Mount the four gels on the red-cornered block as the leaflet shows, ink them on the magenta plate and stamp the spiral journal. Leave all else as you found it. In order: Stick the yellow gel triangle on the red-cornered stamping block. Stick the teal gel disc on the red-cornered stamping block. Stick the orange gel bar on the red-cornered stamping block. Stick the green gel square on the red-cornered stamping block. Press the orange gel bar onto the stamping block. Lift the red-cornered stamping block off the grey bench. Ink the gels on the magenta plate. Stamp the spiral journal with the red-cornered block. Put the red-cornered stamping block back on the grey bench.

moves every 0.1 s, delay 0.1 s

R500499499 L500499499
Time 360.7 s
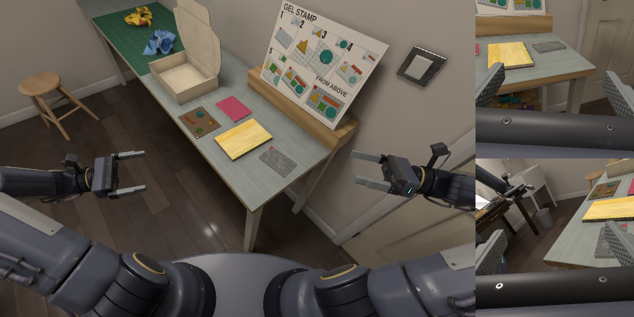C553 R572620331406507534534532588110e606556265 L428635338597507525524504403110e385564286

B500502497
B501509489
B503518478
B505528467
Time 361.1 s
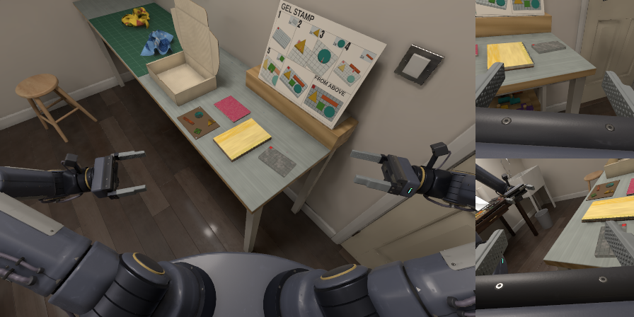C553 R572620331406507534534532588110e605556265 L428635338597507525525504403110e385563286

B506536457
B507545447
B509552438
B511557431
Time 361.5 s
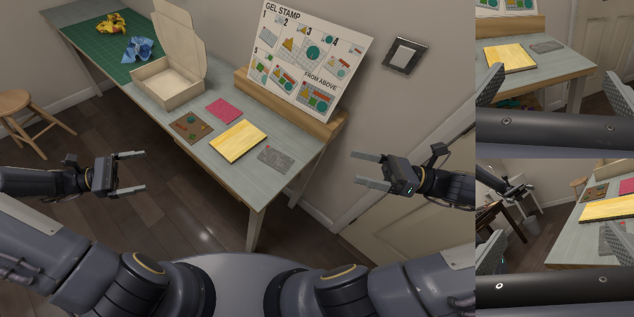C553 R572620331406507534534532588110e607556267 L428635338597507525525504403110e387563284

B513562425
B514567419
B514570415
B514570415
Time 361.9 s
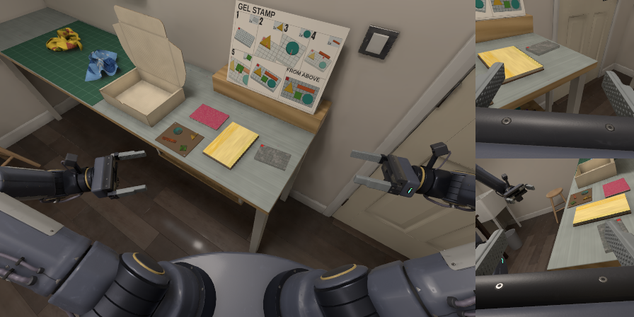C553 R572620331406507534534532588110e608556268 L428635338597507525524504403110e387563282

B514570415
B514569416
B513567419
B512563424
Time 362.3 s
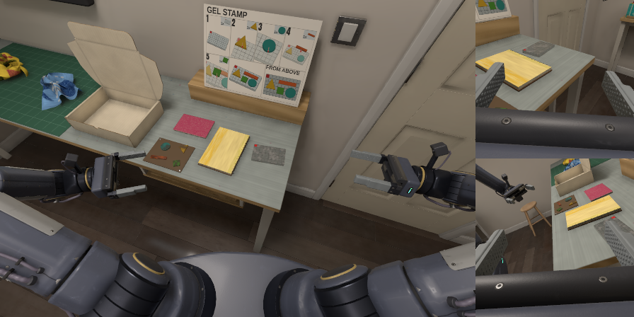C553 R572620331406507534535532588110e609556268 L428635338597507525524504403110e388564283

B511557431
B510551439
B508542450
B506534459
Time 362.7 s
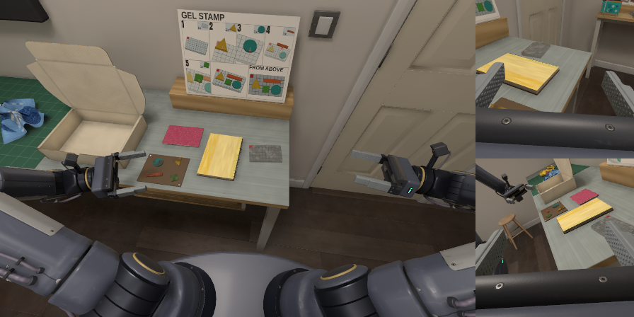C553 R572620331406507534535532588110e608556267 L428635338597507525524503403110e387564284

B504525469
B502516480
hold
hold
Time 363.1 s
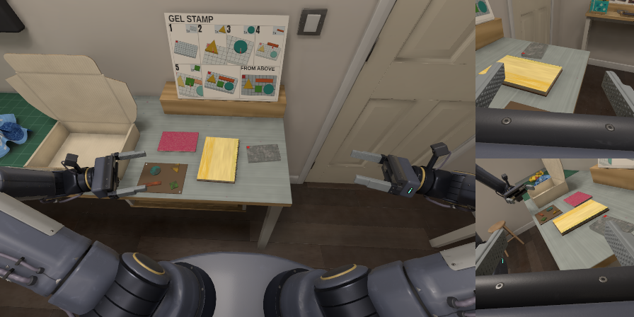C553 R572620330406507534535532588110e607556265 L428635338597507525524503403110e386563286

hold
hold
hold
hold
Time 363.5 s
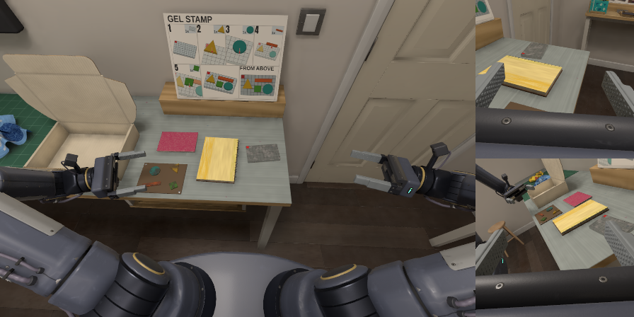C553 R572620331406507534534532588110e606556265 L428635338597507525524504403110e385563286

L500500500
L501501504501499501500
L502503510503497502500
L503506516504495504500e497503500
L504508521505493505500e496505500
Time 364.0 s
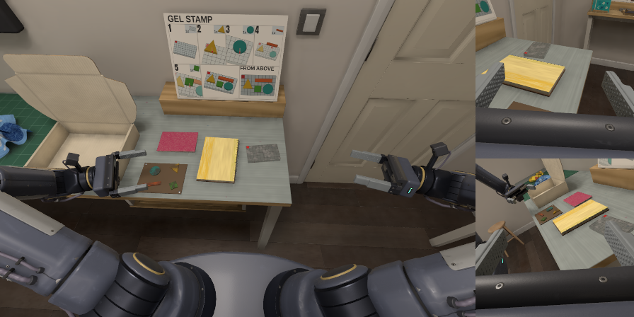C553 R572620331406507534534532588110e606556265 L428636340596508526526505404110e385564287

L504509527506491506500e495506500
L504510531507490506500e495507501
L503510536508488508500e495508501
L502511539507486509500e495508501
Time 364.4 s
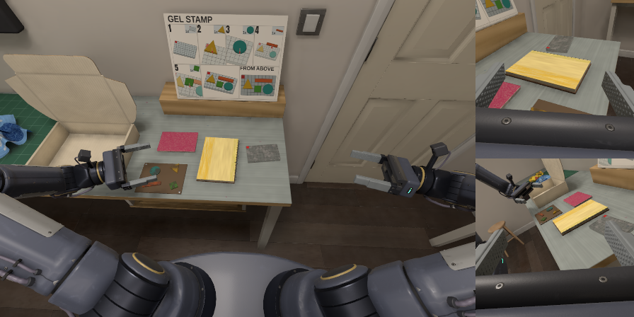C553 R572620331406507534534532588110e606556265 L430639349593512536534514407110e383566287

L501510542506485509500e494509501
L500511544505484510500e493511501
L498511543504483511500e493511501
L496510541502482511500e492512500
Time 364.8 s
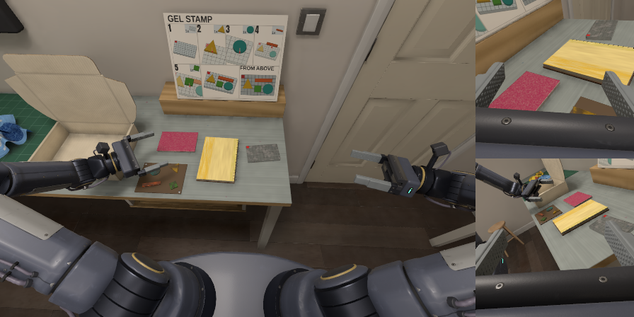C553 R572620331406507534534532588110e606555265 L431644367581519556550529418110e381570288

L495510538500482511500e492513500
L494511534497483512500e492514500
L494512529495485511500e492515501
L494512523492486511500e492515500
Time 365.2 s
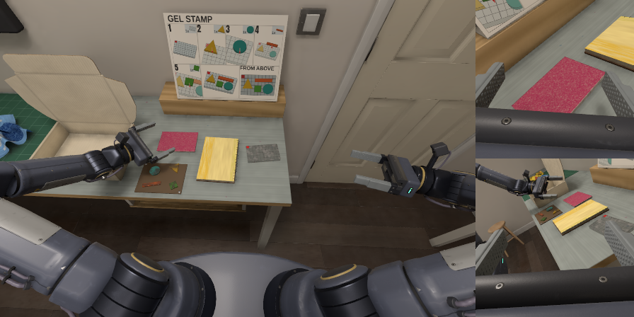C553 R572620331406507534534532588110e606556265 L429649383561530573563538432110e378576288

L495513515490488510500e492516499
L498512507488490509500e492516499
L500512500486493508500e492516499
L504511493484496507500e492516498
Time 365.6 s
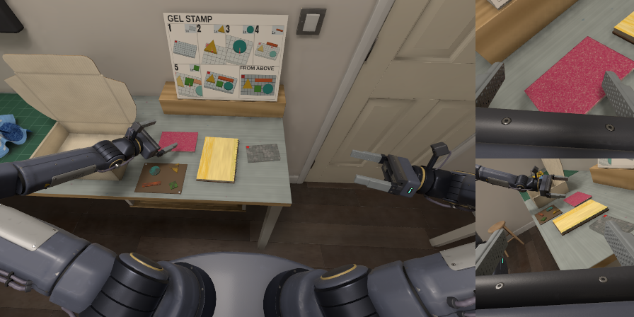C553 R572620331406507534534532588110e606555265 L428654391543547577568539438110e374582288

L505509488483498506500e493515498
L509507482483501505500e494515499
L511505477484504504500e495514499
L512502474484506503500e495514499
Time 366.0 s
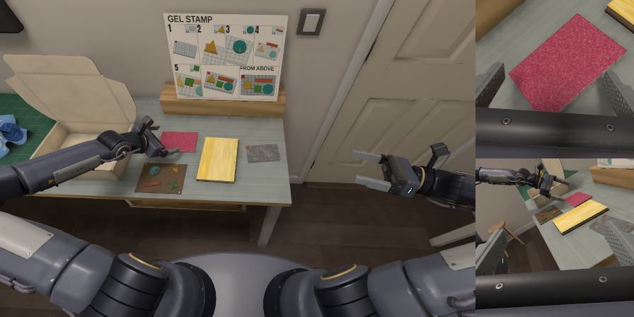C553 R572620331406507534534532588110e606556265 L430659387536567565567530432110e371588287

L514499472484507502500e495514499
L513497471486509501500e496513499
L512496471487510501500e497512500
L510494473489509500500e497510499
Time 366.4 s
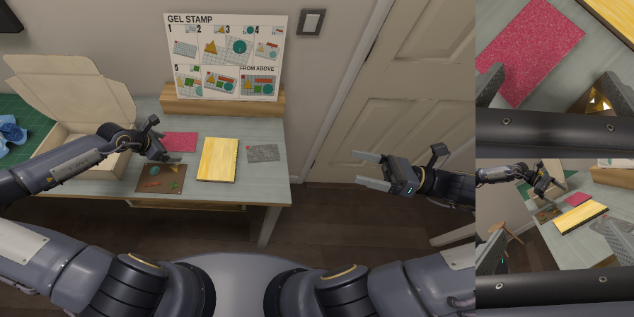C553 R572620331406507534534532588110e606556265 L435659376539580545559516421110e369593286

L509493475490509500500e497510499
L507493478492508500500e498509500
L505493482494507500500e499505500
L504494485495505500500e499504500
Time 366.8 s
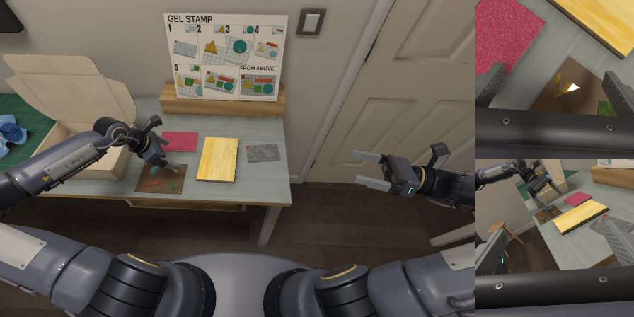C553 R572620331406507534534532588110e606556265 L439656366543586528548505413110e368597285

L502496490497504500500
L502498494
hold
hold
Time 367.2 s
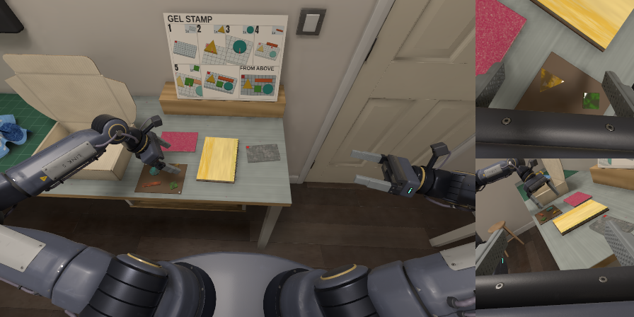C553 R572620331406507534534532588110e606556265 L440655361545587522543500410110e368598285

hold
L499502499500500500460
L499505499500500500460
L500509499500500500460
L501512500500500500460
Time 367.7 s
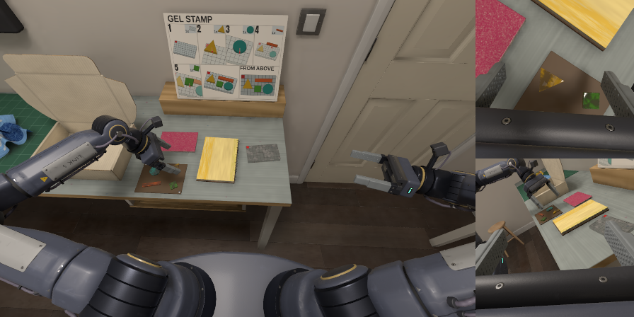C553 R572620331406507534534532588110e606556265 L440656361545587522543500410100e368599285

L501513500500499499466
L500513500
L499513499
L500513499
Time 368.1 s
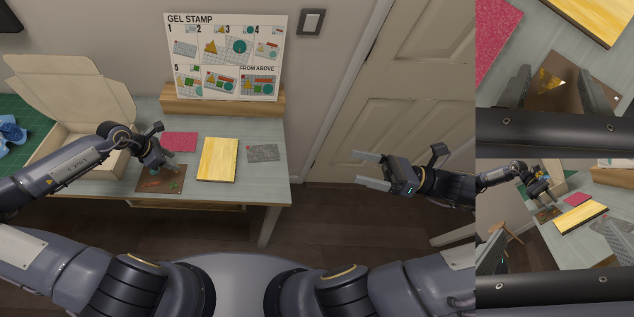C553 R572620331406507534534532588110e606556265 L440661361545586522544500410052e368602286

L500514499
L500514499
L500512499
L500508499
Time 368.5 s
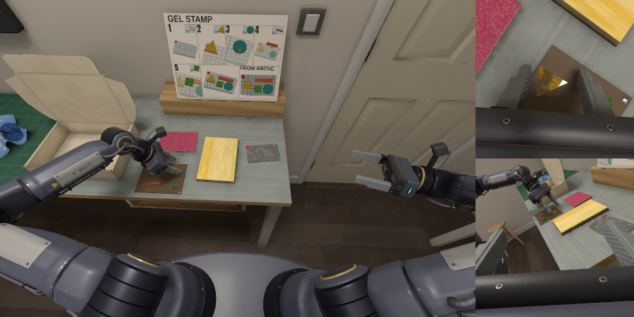C553 R572620331406507534534532588110e606556265 L440667361545586522544500410052e367604286

L500504499
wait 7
L500499499500500500483
hold
hold
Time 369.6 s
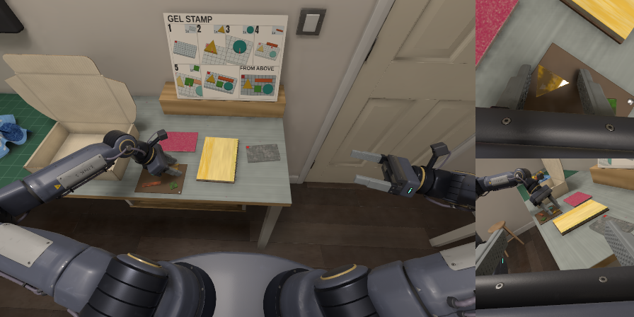C553 R572620331406507534534532588110e606556265 L440669361545586522544500410052e367606287

hold
hold
hold
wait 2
L500496499
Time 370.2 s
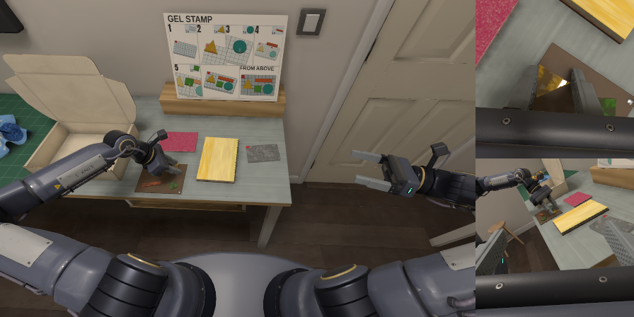C553 R572620331406507534534532588110e606556265 L440669361545586522544500410037e367606287

L501493500500498500500
L505489501500494500500
L509488503500490500500
L514488505500485500500e506482508
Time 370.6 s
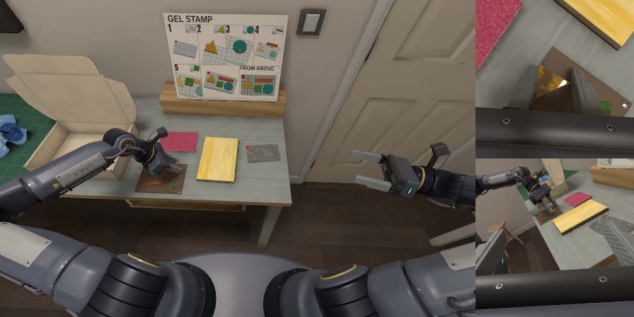C553 R572620331406507534534532588110e606556265 L442666362544586524549500413037e368603287

L517489506500482500500
L518490506500480500500
L518490506500479500500
L517490506500479500500
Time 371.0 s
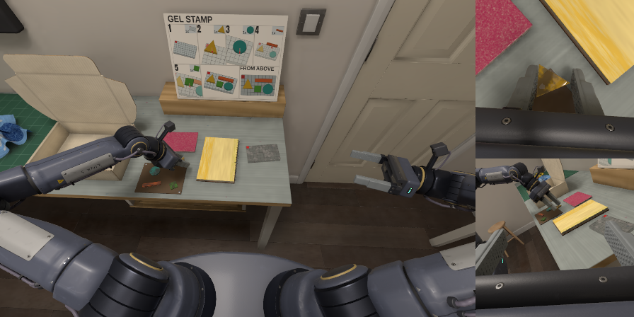C553 R572620331406507534534532588110e606556265 L448662365536587534569500428037e371594291

L517490507501479500500e518477519
L517491506501479500500e519483521
L517492506500479500500
L518493506500479500500
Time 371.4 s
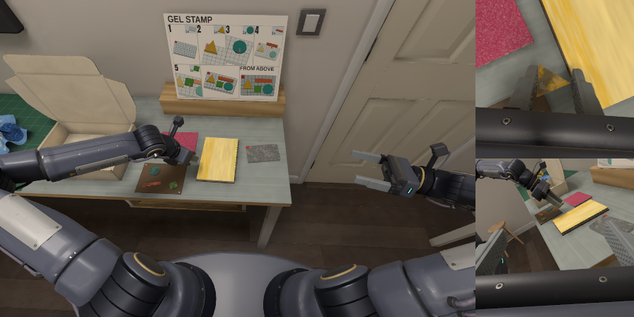C553 R572620331406507534534532588110e606556265 L455659367525586544587500451037e378585298

L517496505500479500500
L516498505500480500500
L517499505500479500500
L516500505500479500500e525504528
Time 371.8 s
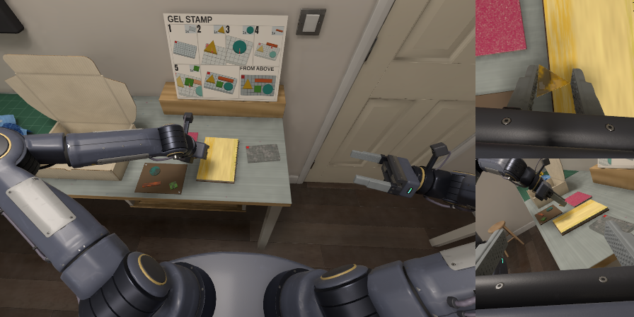C553 R572620331406507534534532588110e606556265 L462658370513587548597500474037e388581309

L517500504500479500500e527506528
L516500504500479500500
L516499504501480500500
L517499504500480500500
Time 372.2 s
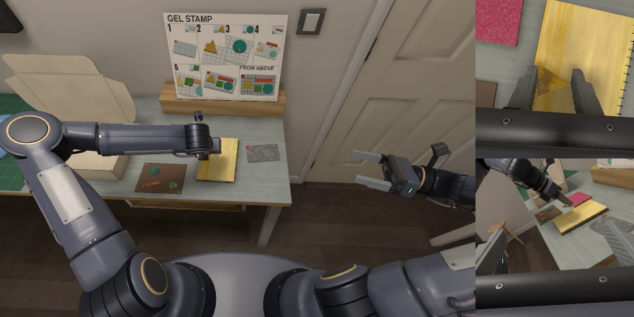C553 R572620330406507534534532588110e605555265 L469657372496587550600500507037e399582320

L517499504500479500500
L517500504500479500500
L516500503500480500500e533508519
L517500503500479500500e533509518
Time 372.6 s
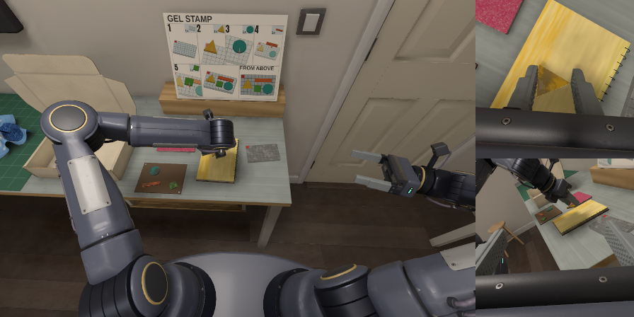C553 R572620330406507534534532588110e605555265 L476658374482587547593500536037e412583329

L517500503500479500500e534509516
L517500503501480500500
L516499503501480500500
L517499503500479500500
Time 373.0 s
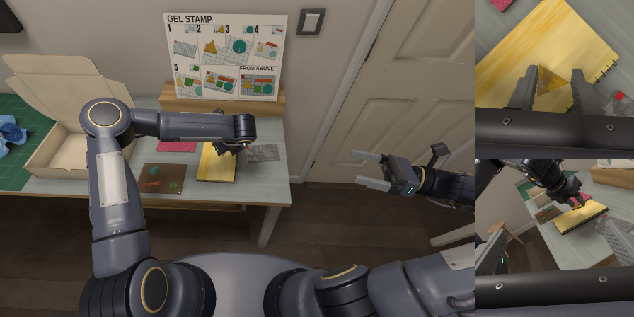C553 R572620330406507534534532588110e605555265 L483658375469586540579500561037e426587335

L517500502500480500500
L517501502500480500500
L517501502500480500500
L517502503500480500500
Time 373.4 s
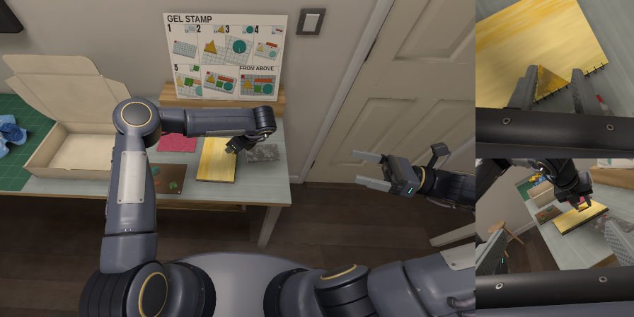C553 R572620330406507534534532588110e605555265 L490658377460586530561500580037e440589338

L518503502500480500500
L518504502501479500500e536506500
L518503502501479500500e536505498
L517503502500480500500e536503495
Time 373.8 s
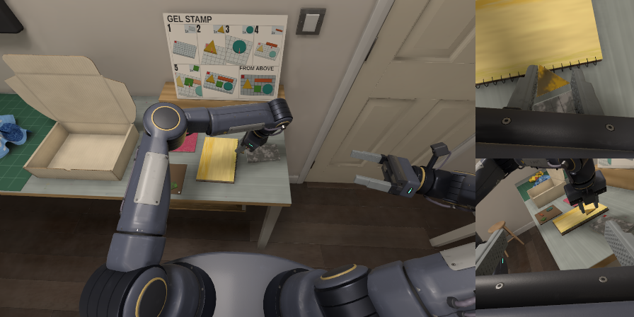C553 R572620330406507534534532588110e605556265 L498660378452586516532500595037e453593339

L518504502500480500500e536508494
L518503502501481499500
L517502501501482500500
L512502501500486500500
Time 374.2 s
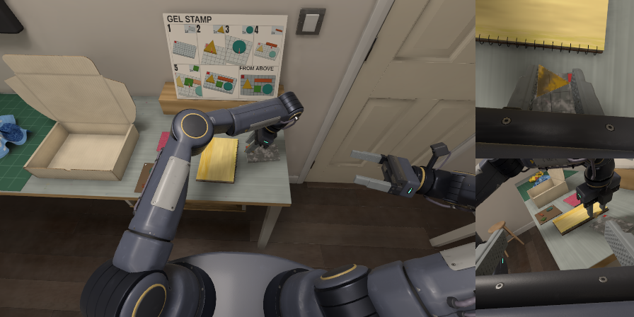C553 R572620330406507534534532588110e605555265 L506661379450586502504500600037e468596337

L508502500500491500500
hold
hold
hold
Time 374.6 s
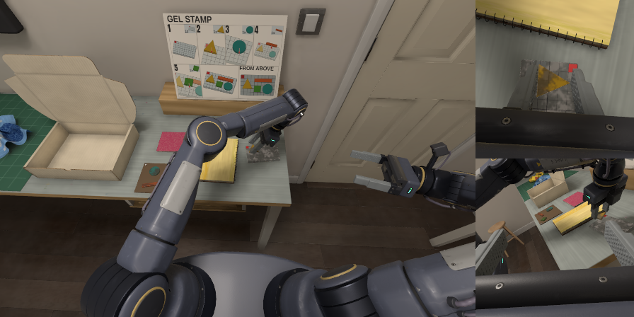C553 R572620330406507534534532588110e605555265 L509662379449586496493500600037e475601336

L499499499500499500500
hold
L499501499
L499505499
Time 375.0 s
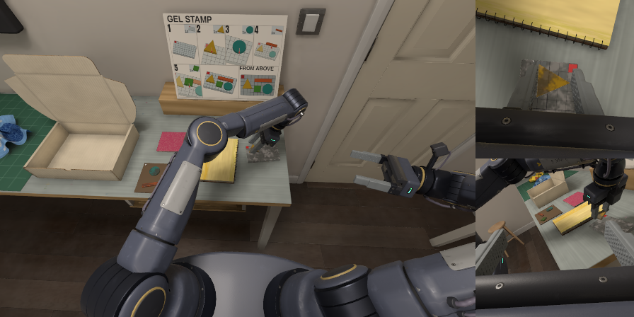C553 R572620330406507534534532588110e605555265 L509662379449586496492500600037e476601336

L499508499
L499511499
L498510499
L499507499
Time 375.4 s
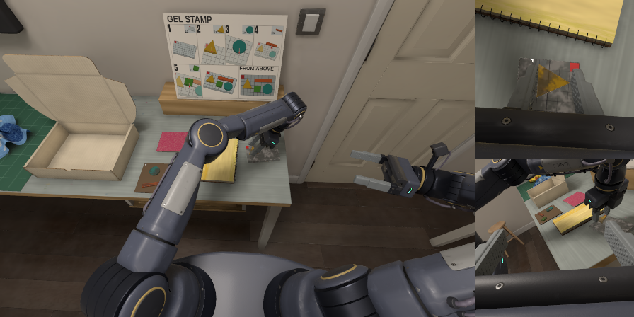C553 R572620330406507534534532588110e605555265 L509666379449586496492500600037e476602336

L499503499
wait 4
L498500499
hold
hold
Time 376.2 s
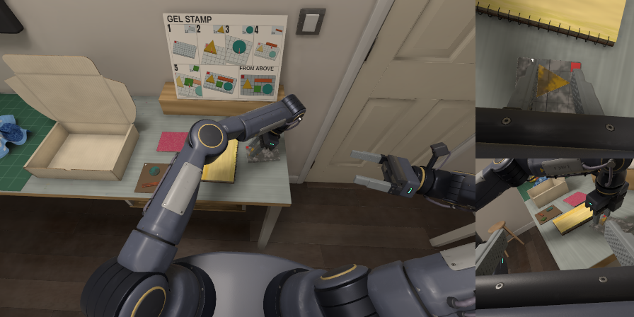C553 R572620330406507534534532588110e605555265 L509667379449586496492500600037e476603336

hold
L499500498500500500503
hold
hold
L499500499
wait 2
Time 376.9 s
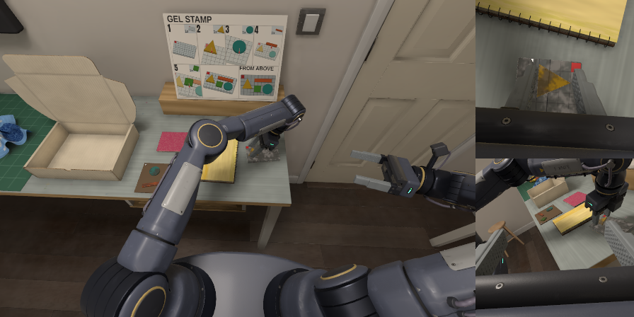C553 R572620330406507534534532588110e605555265 L509668379449586496492500600040e475603336

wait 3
L499495499
L499491497
L499490490498500499500
L500492482496500499500
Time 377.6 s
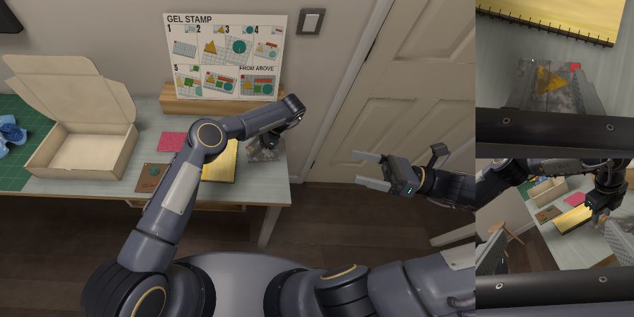C553 R572620330406507534534532588110e605555265 L509666379449586496492500600040e475602336

L500497478494500499500e498490500
L500501479494500500500e499489497
L500505486496500500500e502495498
L500507494e503501499
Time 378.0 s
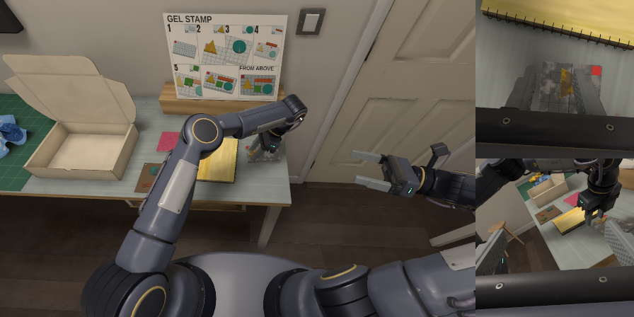C553 R572620330406507534534532588110e605555265 L509665372450586490492507599040e473598336

L499506498e503501499
L499502499
L499498499
L499492499e502494498
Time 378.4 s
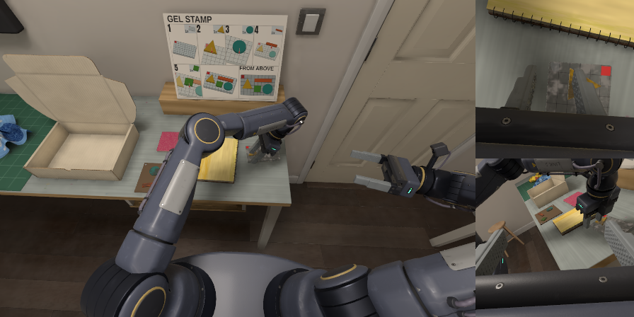C553 R572620330406507534534532588110e605555265 L509666370450586489492508599039e474597336

L499485499e502488496
L499482499e502487496
L499487499
hold
